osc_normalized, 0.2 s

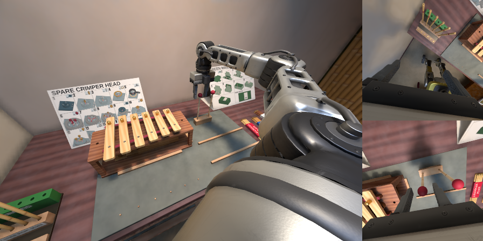R 427 -542 215, 0 0 -100, -38 -92 0, 50. L 371 291 454, 0 0 -100, 0 -100 0, 110. Base. Head -46 40. Camera 99 -61 522, 53 -55 -64, -72 -70 0

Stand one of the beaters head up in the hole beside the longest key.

[0.000, 0.001, -0.003, -0.007, 0.011, 0.000, 0.81, 0.000, 0.000, 0.000, 0.000, 0.000, 0.000, -1.00, 0.000, 0.000, 0.000, 0.000, 0.000]
